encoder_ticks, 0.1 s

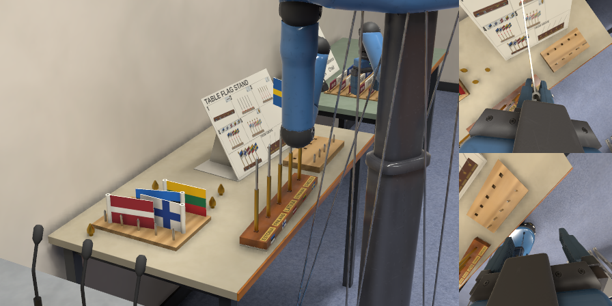R joints 20 21 95 0 -115 -20, 518 -373 1033, 0 0 -100, 0 -100 0, 94. L joints -45 -3 135 -18 -108 26, 382 7 1105, 48 -6 -88, -17 -99 -3, 17. Torso joints 817. Base. Camera -1478 1220 1865, 82 -41 -40, -45 -89 -1
2273,2283,3126,2048,738,1823,94,1535,2009,3587,1839,823,2340,17,817,0,0,2048

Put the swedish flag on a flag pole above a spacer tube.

2272,2282,3127,2048,737,1824,94,1535,1980,3555,1845,881,2359,0,817,0,0,2048
